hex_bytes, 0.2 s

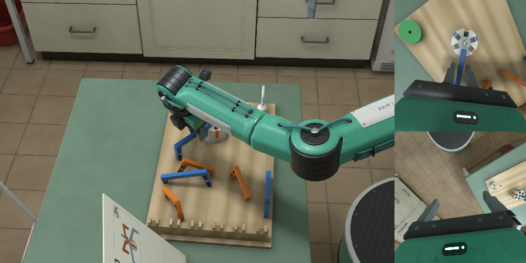R 293 914 1341, 0 100 0, -42 0 -91, 110. L -33 1126 1071, 21 96 18, 65 0 -76, 25. Camera 2032, -2 72 69, 100 3 0

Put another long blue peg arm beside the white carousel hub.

8008008008008008000008158566847EB7D77A3C61
